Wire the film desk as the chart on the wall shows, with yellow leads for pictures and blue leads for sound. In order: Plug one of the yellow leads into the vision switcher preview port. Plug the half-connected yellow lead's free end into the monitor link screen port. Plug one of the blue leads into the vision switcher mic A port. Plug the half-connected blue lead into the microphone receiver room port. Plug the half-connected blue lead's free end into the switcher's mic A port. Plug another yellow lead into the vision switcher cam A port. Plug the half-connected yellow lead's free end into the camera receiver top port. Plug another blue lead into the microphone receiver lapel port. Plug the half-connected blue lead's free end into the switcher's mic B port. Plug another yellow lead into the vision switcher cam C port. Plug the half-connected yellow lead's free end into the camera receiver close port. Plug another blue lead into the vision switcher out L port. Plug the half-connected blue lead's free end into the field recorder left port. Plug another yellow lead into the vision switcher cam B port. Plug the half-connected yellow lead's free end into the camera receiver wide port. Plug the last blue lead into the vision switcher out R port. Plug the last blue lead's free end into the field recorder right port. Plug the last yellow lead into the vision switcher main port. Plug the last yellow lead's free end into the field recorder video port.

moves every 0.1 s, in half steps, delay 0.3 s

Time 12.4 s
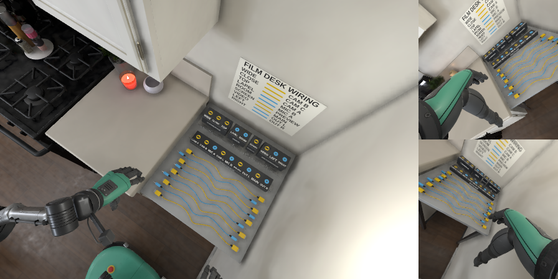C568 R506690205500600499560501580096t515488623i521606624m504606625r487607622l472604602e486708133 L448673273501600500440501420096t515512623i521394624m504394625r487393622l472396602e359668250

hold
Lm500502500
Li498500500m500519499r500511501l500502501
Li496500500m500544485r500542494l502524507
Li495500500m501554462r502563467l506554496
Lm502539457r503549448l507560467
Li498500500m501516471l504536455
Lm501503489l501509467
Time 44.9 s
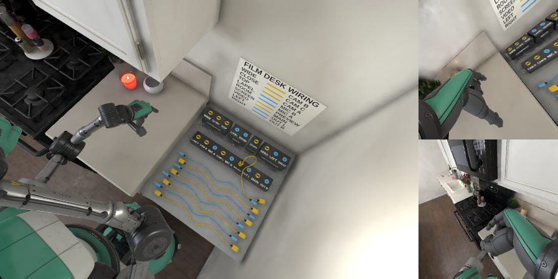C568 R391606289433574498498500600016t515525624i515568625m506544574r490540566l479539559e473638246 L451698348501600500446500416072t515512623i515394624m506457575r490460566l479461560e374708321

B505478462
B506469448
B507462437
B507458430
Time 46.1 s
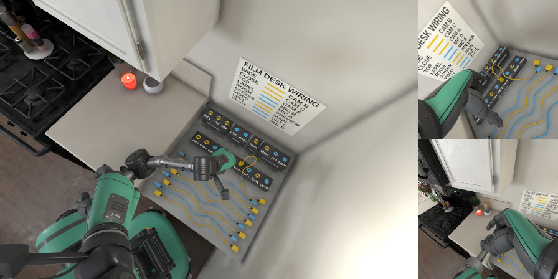C568 R453606267438574525537500593016t515525624i515568625m506544574r490540566l479539559e509638198 L531698298500600500417500444072t515512623i515394624m506457575r490460566l479461560e447707305

hold
hold
hold
hold
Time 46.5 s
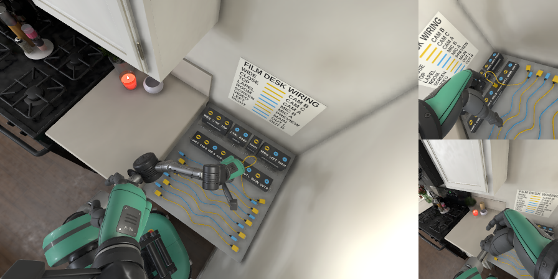C568 R456606265439574527540500592016t515525624i515568625m506544574r490540566l479539559e512638192 L535698294501600500415501447072t515512623i515394624m506457575r490460566l479461560e455707301

hold
hold
hold
Le491488511
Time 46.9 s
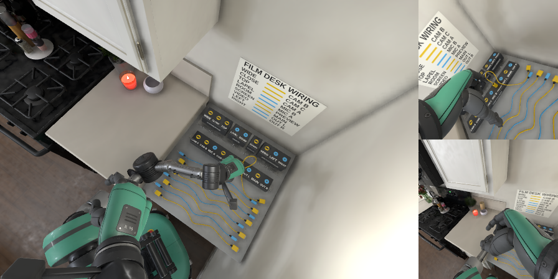C568 R457606265439574527540500592016t515525624i515568625m506544574r490540566l479539559e512638192 L536698293501600500415500447072t515512623i515394624m506457575r490460566l479461560e455708301

Le478466528
Le469450538
Le467444535
Le467444531
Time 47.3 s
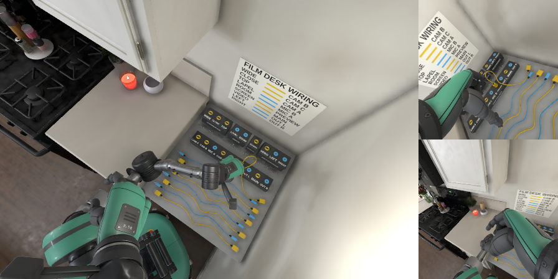C568 R456606265439574527540500592016t515525624i515568625m506544574r490540566l479539559e512638192 L535698293501600500415501447072t515512623i515394624m506457575r490460566l479461560e454707302

Le468442527
Le468442523
L500500502e472444518
L498500502e481466510
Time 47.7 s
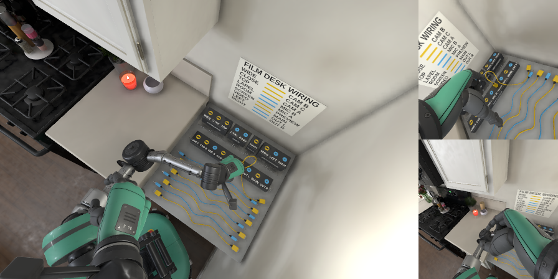C568 R456606265439574527540500592016t515525624i515568625m506544574r490540566l479539559e512638192 L535698293501600500415501447072t515512623i515394624m506457575r490460566l479461560e448695309

hold
hold
hold
L512508495495492494500t500498500i500501500
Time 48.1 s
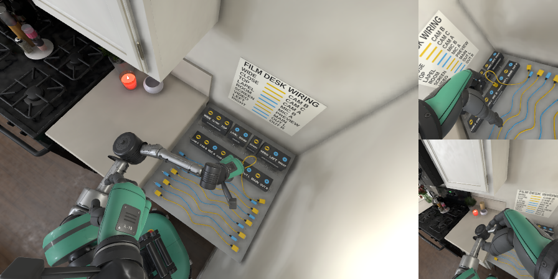C568 R456606265439574527540500592016t515525624i515568625m506544574r490540566l479539559e512638192 L535698294501600500415501447072t515512623i515394624m506457575r490460566l479461560e442685313

L523520488491484487500t500493502i500507502
L538534481487478483500t500488501i500512501
L548542476486474481500t500485501i500515501
L556548475486472479500i500512500
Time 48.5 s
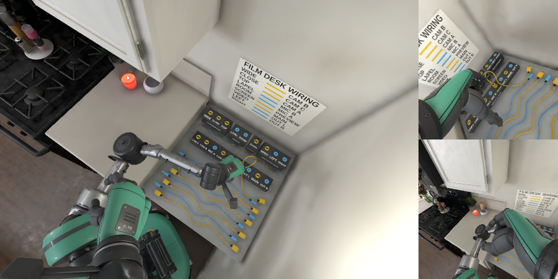C568 R456606265439574527540500592016t515525624i515568625m506544574r490540566l479539559e512638192 L537700293504600497417502444069t515511623i515396624m506457575r490460566l479461560e442685313

L559548471486474479500t500490500i500512500
L559550471486474479500t500489500i500512500
L559552471486472479500t500489500i500512500
L556554473486472479500t500490500i500512500
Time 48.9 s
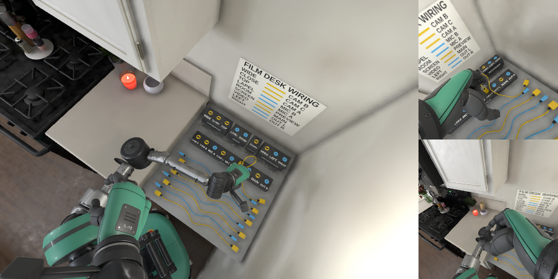C568 R456606265439574527540500592016t515525624i515568625m506544574r490540566l479539559e512638192 L548709288519598489430506429045t515495625i515413625m506457575r490460566l479461560e447691310

L555556472486474479500t500491500i500505500e529534470
L548562474486474477500t500491500i500505500e525536470
L544566476486472477500t501487497i502516496m500500499r500500499l500500499e521540470
L534568481486472479500t500499500i500502500m500499500r499500500l500501500
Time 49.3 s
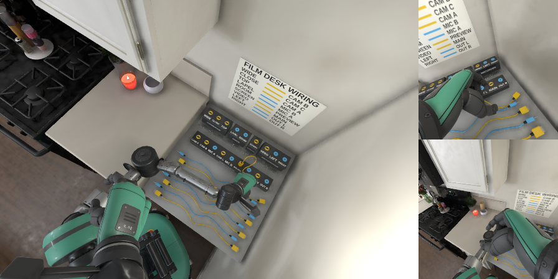C568 R456606265439574527540500592016t515525624i515568625m506544574r490540566l479539559e512638192 L560718283534593485444507417027t515483625i515427626m506457574r490460566l479461560e454699305

L527564484486474479500t499501500r499500500l500500501
L517556489486474479500t499503501
L511548493488476479500i499498500
L504534494491482485500m500501500r501500500
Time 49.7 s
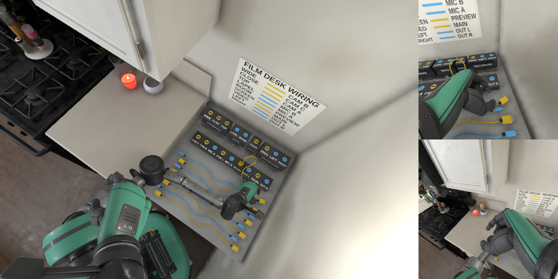C568 R456606265439574527540500592016t515525624i515568625m506544574r490540566l479539559e512638192 L571733278553583484465505406012t515473624i516436625m506456574r490460566l479461559e459707298

L502522496495490494500
L500508498498496498500l500500499
L500502500
hold
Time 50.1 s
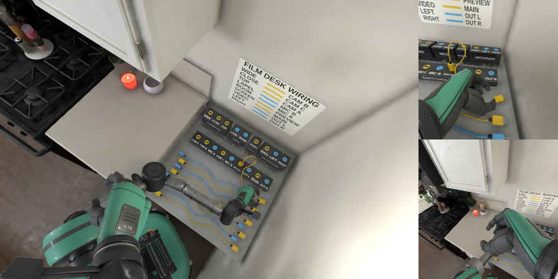C568 R456606265439574527540500592016t515525624i515568625m506544574r490540566l479539559e512638192 L574742276565575487480500402016t515475625i515432625m506456575r490460566l479461560e460715293

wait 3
L508506499
L516512495
L521518494
L523524494e515498485
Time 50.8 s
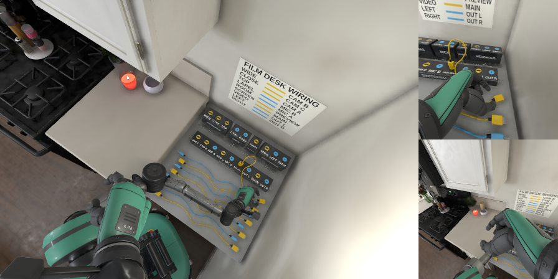C568 R456606265439574527540500592016t515525624i515568625m506544574r490540566l479539559e512638192 L574743276566574487480500402016t515475625i515432625m506457574r490460566l479461559e460716293

L518528498
L512526497
L506520499
L502514498
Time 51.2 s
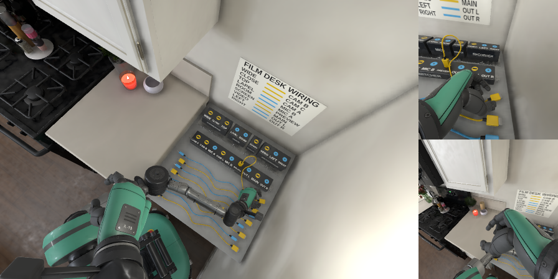C568 R456606265439574527540500592016t515525624i515568625m506544574r490540566l479539559e512638192 L578747275565575487480500402016t515475625i515432625m506457574r490460566l479461559e463716290

hold
hold
Lt499497500i500502500
Lt499495500i500504500
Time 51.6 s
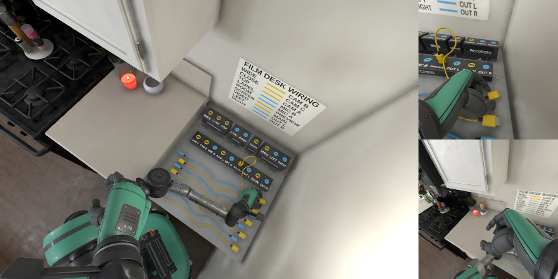C568 R456606265439574527540500592016t515525624i515568625m506544574r490540566l479539559e512638192 L580751275566574487481500402016t516475625i515432625m506457574r490460566l479461559e464717288

L500502500t499495500i500504500
Lt498495500i500505500
L500502500498500500500t498496500i500505500
Lt498495500i500505500
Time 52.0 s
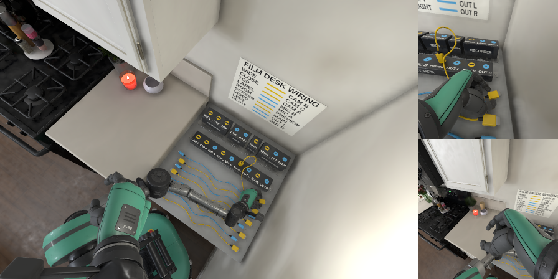C568 R456606265439574527540500592016t515525624i515568625m506544574r490540566l479539559e512638192 L580751275566574487480500402012t516472625i515433625m506457574r490460566l479461559e464717288

Lt500489496i502511496m500500499r500500499
Lt502477491i504522491m500500497r500500497l500500497
Lt503468485i506530485l501500497
L500494500t502469486i505529486m500500497r500500497
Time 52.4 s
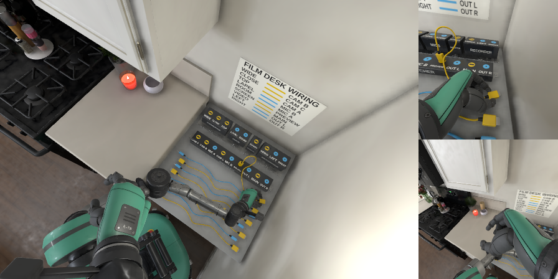C568 R456606265439574527540500592016t515525624i515568625m506544574r490540566l479539559e512638192 L580751275566574486481499402007t516468625i515437626m506457574r490460566l479461559e464717288

L500486500t502469486i505530486m500500497r500500497l501499498
L500478500t502472488i505527488m500500497l501499498
L500474500t501480493i503519493m500500497r500500497l500500498
L500476500t500486496i501514496m500500497l500500498
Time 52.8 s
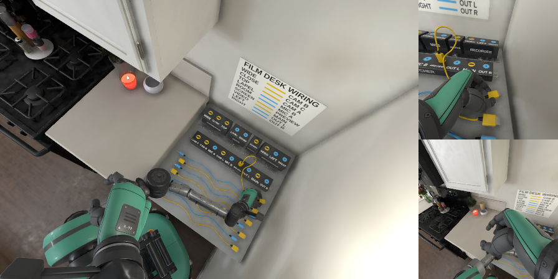C568 R456606265439574527540500592016t515525624i515568625m506544574r490540566l479539559e512638192 L580751275566574486481499402004t516467624i515438625m506457571r491460563l479461557e464717288

L500480500m500500497r499500497l500500498
Lm500500497l500499498
L500496500m500500497r500499498
hold
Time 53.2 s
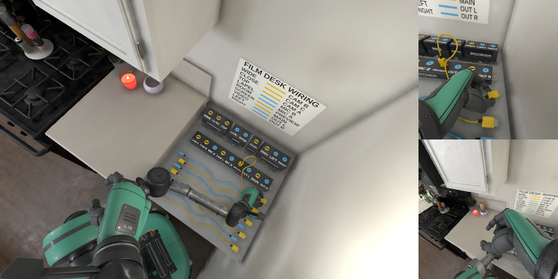C568 R456606265439574527540500592016t515525624i515568625m506544574r490540566l479539559e512638192 L580746275566574486481499402005t516467624i515438625m507456567r491460559l479460553e464716288

Lt501485495m500499498r500499499l500499499
L500498500502500500500
L500492502506504502500
L500482504512510503500r500498499
L501472508518516505500
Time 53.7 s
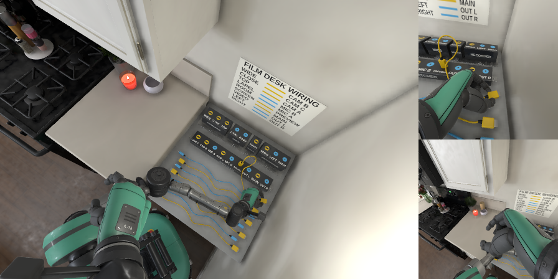C568 R456606265439574527540500592016t515525624i515568625m506544574r490540566l479539559e512638192 L580745275566574486481499402006t515467624i515438626m507456563r490459557l478459551e464716288

L501464514523520510500e500468518
L500456520525522510500e498462524
L500452524527524510500e494462526
L499452530527526512500e492464525
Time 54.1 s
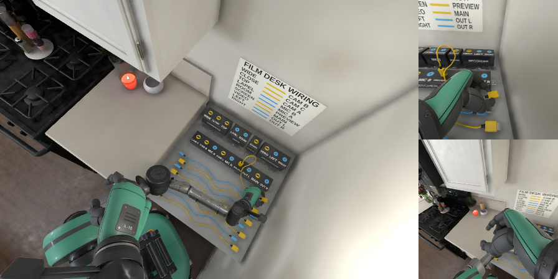C568 R456606265439574527540500592016t515525624i515568625m506544574r490540566l479539559e512638192 L580742276563577488474506404006t515467624i515437626m507455562r490458556l478458551e464714290

L499452534527526512500e490464525
L499456538527526510500e488464525
L499458540529524510500
L498460542529524510500
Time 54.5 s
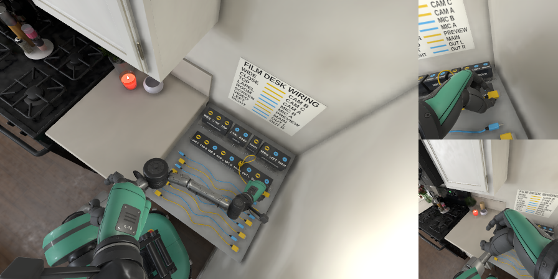C568 R456606265439574527540500592016t515525624i515568625m506544574r490540566l479539559e512638192 L579731282553584495454523414006t515467624i515437626m507455562r490457556l478458551e463706295

L498464544527526510500
L500468546527526510500
L500468550527524510500
L498472550527524510500t502484495i503516494
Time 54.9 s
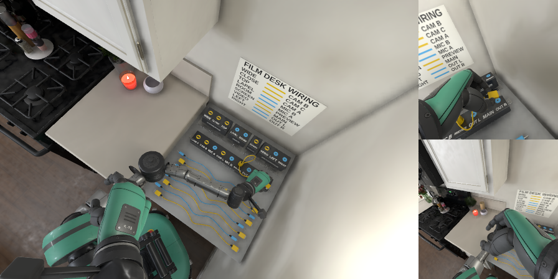C568 R456606265439574527540500592016t515525624i515568625m506544574r490540566l479539559e512638192 L579723291546589504438535430006t515467624i515437626m507455562r490457556l478458551e461698300

L498474550527526510500t502486496i503515495
L498478552527526510500t502486495
L496480552529524512500
L495484554529524510500t501482494i502518494
